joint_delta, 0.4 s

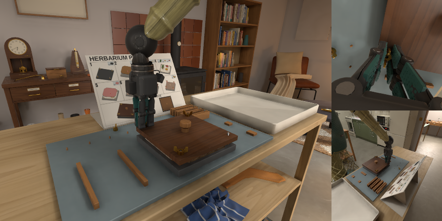R joints 127 17 18 90 144 45 148, 825 -233 908, 0 0 -100, -84 55 0, 12. Torso joints 639. Base. Camera 539 235 1140, 39 -86 -34, -91 -42 1

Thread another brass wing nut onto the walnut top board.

R500502503500496502491530 B500500500
